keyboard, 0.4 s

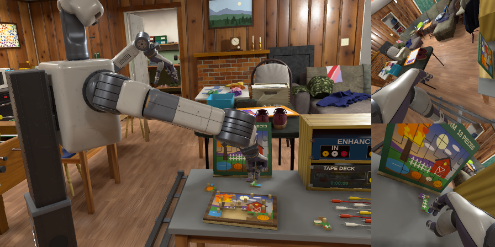R 251 552 1181, 0 100 0, 54 0 84, 18, tips 15 31 124, 24 63 125, 6 63 125, -10 40 66, -21 39 60. L -106 164 1527, 0 100 0, -82 0 -58, 96, tips 15 12 123, 21 -106 124, 4 -106 125, -13 -107 122, -28 -104 102. Base. Camera 611, -1 25 97, 100 6 0

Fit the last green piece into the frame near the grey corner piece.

R> d18 f1 w66 e2
